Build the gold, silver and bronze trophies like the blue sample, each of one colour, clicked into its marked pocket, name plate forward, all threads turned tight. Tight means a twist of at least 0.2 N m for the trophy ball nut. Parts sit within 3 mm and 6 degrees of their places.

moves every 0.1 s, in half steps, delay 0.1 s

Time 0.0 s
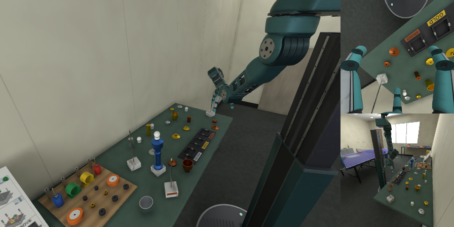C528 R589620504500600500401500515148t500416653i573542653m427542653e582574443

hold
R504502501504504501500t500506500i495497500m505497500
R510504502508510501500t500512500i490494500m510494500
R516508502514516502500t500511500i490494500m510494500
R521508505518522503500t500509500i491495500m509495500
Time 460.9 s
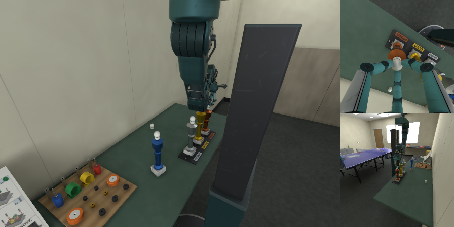C528 R566610491500600500446500416024t500480653i517510652m482510653e534574418

R500510498500586500500t500501499m501499500
R498506500498608500500t500503499i499499501m503498500
R500506500498614500500t500505498m504497499
R500504500498614500500t500506498i497498500m505497499
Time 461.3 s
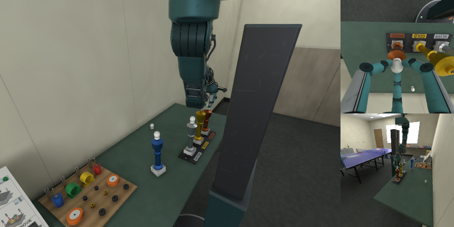C528 R566611491500600500408500461026t500479653i518510653m482510653e532572422

R500504498498614500500t500507498i496498499m506496498
R500504498498614500500t500508498i495497498m507496498
R500502498498608500500
R500490498498570500500
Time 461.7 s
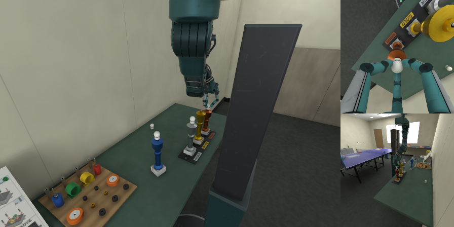C528 R566611491500600501408500540025t500480653i518510654m482510653e532562433

R500480498498520500500
R500480500500460500500
R498488498500414500500t500498500i499500499m500500499
R497496495500392500500t500494500i500500498m497502499
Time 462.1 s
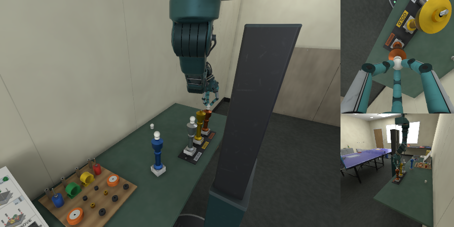C528 R566608492500600500408500540018t500484652i516509653m485508653e533558436

R498500498500388500500t500492501m494504499
R502502500500388500500t500498500i501501500m497502500
R502502500500388500500t500502500m500500501
R502500498500388500500
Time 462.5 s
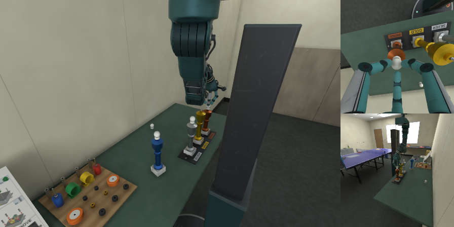C528 R565608491499600499412499452026t500478652i517510652m481511652e532571423

R502502498502396498500
R500514498502432498500
R498524498500480500500
R498520500500540502500
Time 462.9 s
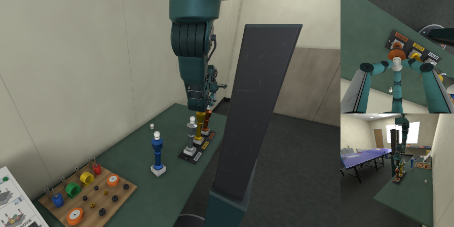C528 R566610491500600500446500416024t500480652i517510652m482510653e534574418

R500512498500586502500t500501500m501499500
R500506498498610500500t500503500i499500501m503499499
R500506500498616500500t500504499m504498498
R498506500498616500500t500506499i498499501m505497498
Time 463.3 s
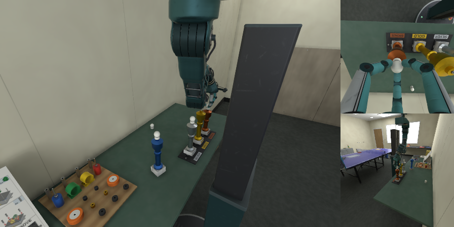C528 R566611491499600500408500460026t500479653i518510653m482511653e532572422

R498504498498616500500t500507498i497498500m506497498
R500504498498616500500i495497499m507496498
R500502498498608500500
R498490498496570497500
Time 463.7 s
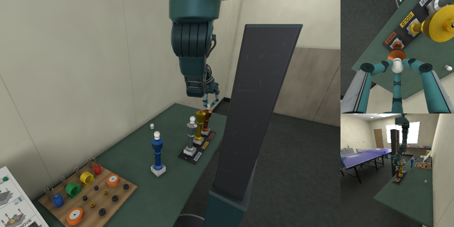C528 R566611491499600501408499539025t500480653i518511654m482510653e532562433

R500480498496522499500
R500480500498462500500t500500499i499499498m501499499
R498488498500414500500t500499499i499500497m501500499
R499496496502392500500t500496499i501501497m498501499
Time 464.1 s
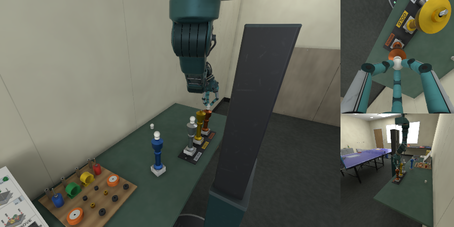C528 R566608492500600500408500540020t500482652i517510653m484509652e533558436

R499500496500388500500t500498500i501500499m499501500
R500500498500388498500t500500501i501500501
R502502500500388500500t500501501
R502500500500388500500
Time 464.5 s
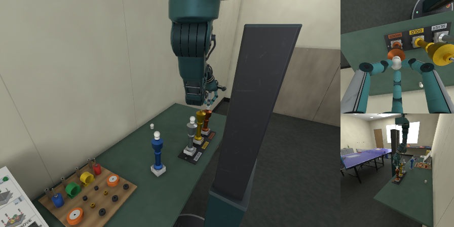C528 R565608491500600500408500461024t500479653i517510652m483510652e531569425

R502502498500396500500
R500514498502432500500
R500526498502480500500
R500520500500540500500
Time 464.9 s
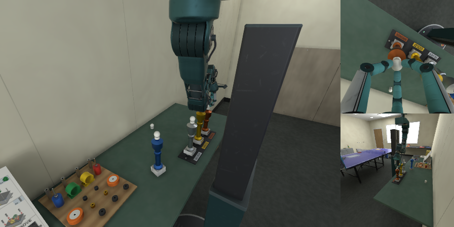C528 R566610491500600500446500416023t500480653i517510652m483510652e534574419

R498512498498588500500t500501499
R498506500498610500500t500503499i499500501m502499501
R500506500498616500500t500504498m504498500
R500506498498616500500t500506499i498499501m505497500
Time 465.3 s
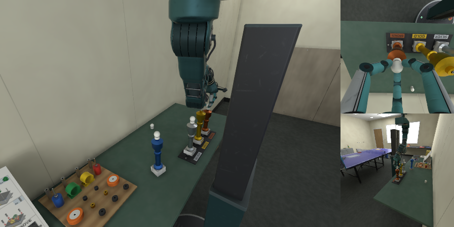C528 R566611491500600500408500460026t500479653i518511653m482511653e532572422

R500504498498616500500t500506498i496498499m506497498
R500504498498616500500t500507498i495497498m507496497
R500502498498608498500
R500490498498570498500
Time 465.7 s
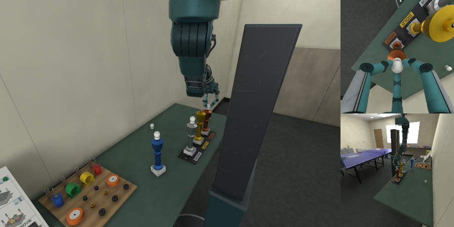C528 R566611492499600501408499539025t500480653i518511654m482510654e532562433

R500478498498522500500
R500480498498462500500
R498488498500416500500t500499500i499500499m499500499
R497498495500392500500t500495501i500500499m496502500
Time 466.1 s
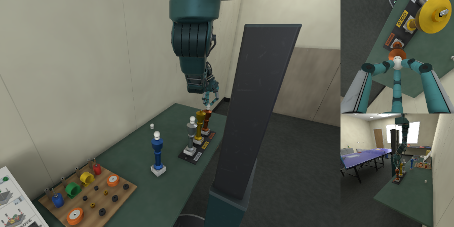C528 R566608492500600500408500539017t500484651i516509653m486508652e533558436

R498500498500388500500t500492502m493504501
R502500498500386498500t500497501m497502501
R502500500500388498500t500501500m500500501
R502500498500388500500m502499500
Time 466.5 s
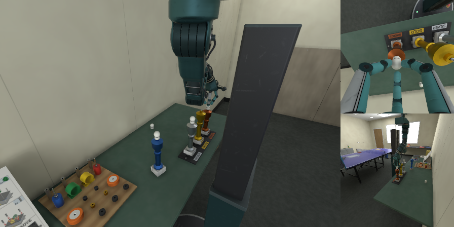C528 R566608491500600500408500461026t500478653i517510652m481511653e531569425

R500500498500396500500
R500500498502432498500
hold
R500500500
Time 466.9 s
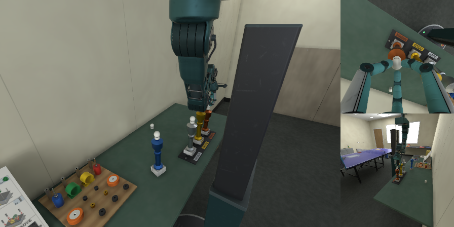C528 R566608491501600500446501416023t500480653i517510652m482510653e534574419

hold
hold
hold
R500514498
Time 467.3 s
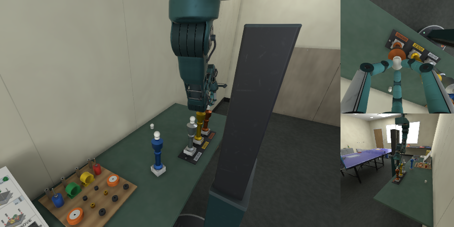C528 R566608491501600500446501416023t500480653i517510652m482510653e534574418

R500526500500506502500
R500522500498544502500
R498510498498586500500t500502500i500500501m501499500
R498506500498608500500t500503499m503498499
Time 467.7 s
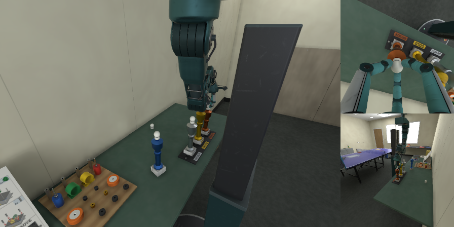C528 R566611491500600500430500428025t500479653i517510652m481511653e533574419

R500506500500614500500t500505498m505497499
R500506500498616500500t500506497i498499500m506497498
R500506498498614500500t500507497i497498499m506496498
R500504498498614500500t500507497i496498498m507496497
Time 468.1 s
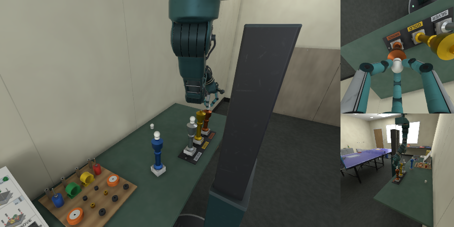C528 R566611491499600501400499500025t500480652i518511653m482510653e531567427

R500502498498608500500
R500490498496570499500
R500478498498520500500
R498480498500460500500
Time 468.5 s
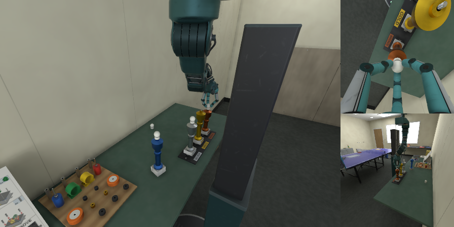C528 R566610491500600500418500557023t500481652i518510653m483510653e534556437

R496490497500414500500t500497501i499499499m499501500
R497498495500392500500t500492504m495503502
R498500498500388498500t500492504m492505503
R502500500500388498500t500498501i501501501m496502502
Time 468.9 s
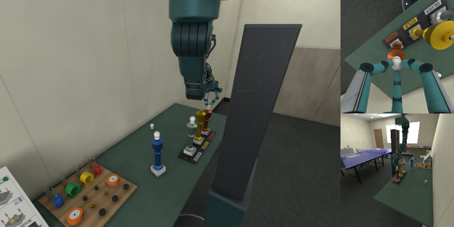C528 R565608491499600500400499500023t500479653i516509652m483510652e532564431

R502500500500388500500t500502499m501500500
R502500498500388500500
R502502498500394500500t500502499
R500514498502432498500
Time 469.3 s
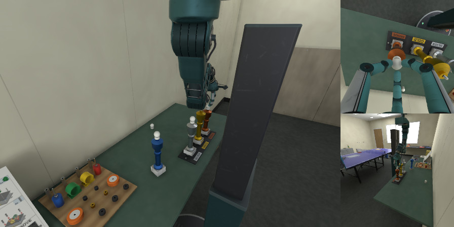C528 R566608491500600499430500428025t500479653i517510653m482511653e532572421

R500524500502482500500
R498520500500542502500
R498512498498586502500t500502500m502499499
R498506498498608500500t500503499i499499499m503498498
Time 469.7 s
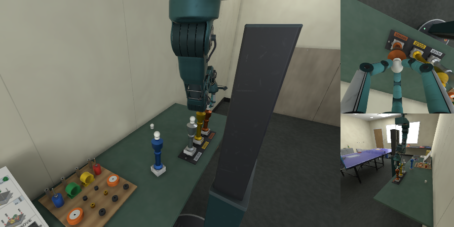C528 R566611491500600500430500428026t500479653i518510653m481511653e533574419

R500504500498614500500t500505499i498499499m505497498
R500504500498616500500t500506498i497498499m506497498
R500504500498616500500t500507497i496498498m507496497
R498504498498616498500t500507497i495497498m508496497
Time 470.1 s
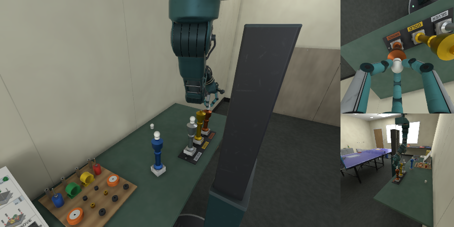C528 R566611491499600501401499510025t500480653i518510653m482510653e532565430

R500502498498608498500
R500490498498570500500
R500478498498522500500
R500478498498462500500
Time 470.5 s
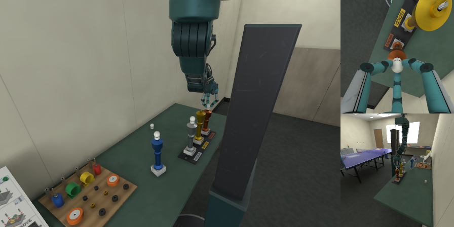C528 R566611491500600501417499556023t500481652i518510653m482510653e534557437

R498488498500416500500t500498501i499500500m499500500
R497498495500392500500t500494502m495503501
R498500498500388500500t500495502i502501501m491505503
R502500500500388498500m495503502
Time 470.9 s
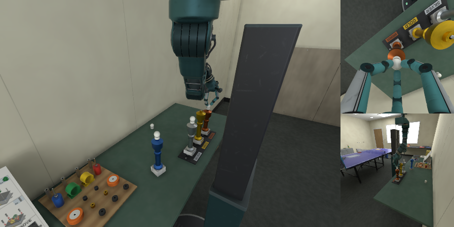C528 R565608491499600500400499500022t500480653i516509652m483510652e532564431

R502500500500388498500t500501499m500500501
R502500498500388500500m503498499
R502502498500394500500t500501500
R500514498502432500500
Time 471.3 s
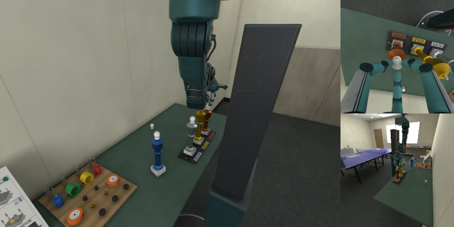C528 R566608491500600500430500428024t500480652i517510653m482511653e532572421

R498526498502482500500
R498522498500542500500
R498512498498586500500t500501499m501499500
R498506500498608500500t500503499m503498500
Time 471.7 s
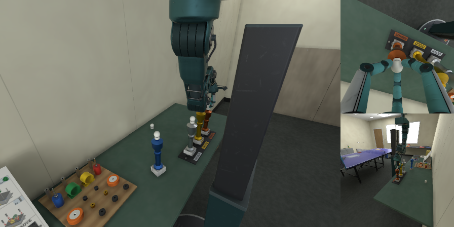C528 R566611491500600501431500428026t500478653i518510653m481511653e533574418

R500504500498616500500t500505498i498499499m504498499
R500502498498616500500t500508497m506497498
R500500498498614500500t500510496i496498498m507496497
R500498500500612500500t500511495i495497497m508495496
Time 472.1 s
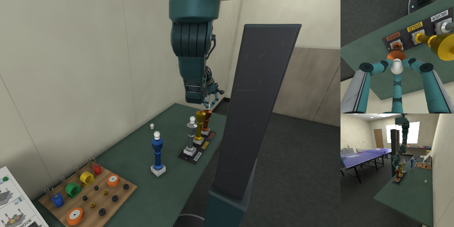C528 R566612491499600500400499501026t500479653i518510653m481511653e531568427

R500494498500606498500
R500482498498568498500
R498470498498520500500t500500501i497499500m502499499
R498472500502460500500i496498500m504497498
